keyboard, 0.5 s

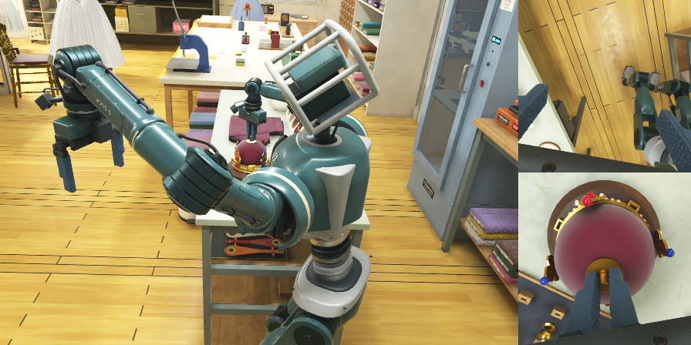R 3 703 1574, -1 100 1, -71 -1 70, 11. L -298 413 725, 0 100 0, 48 0 88, 110. Base. Camera 870, 2 48 88, 100 -5 0

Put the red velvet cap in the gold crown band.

R> f10 x11
